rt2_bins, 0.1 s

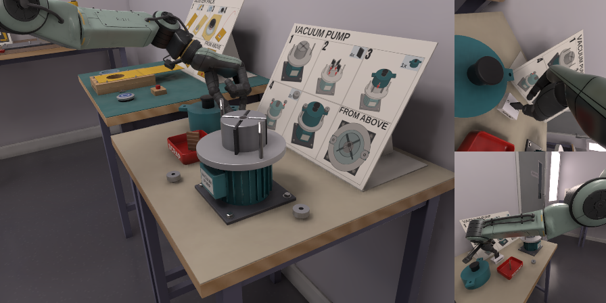R 801 90 87, 1 -51 -86, 99 -12 8, 5, tips 19 39 149, 21 74 150, 8 53 90, -13 48 79. Base. Camera 344 -696 405, 43 79 -44, 86 -50 -6

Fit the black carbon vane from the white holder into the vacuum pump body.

0 128 128 124 128 128 128 246 128 128 128 128 128 128 128 128 128 128 128 128 128 128 128
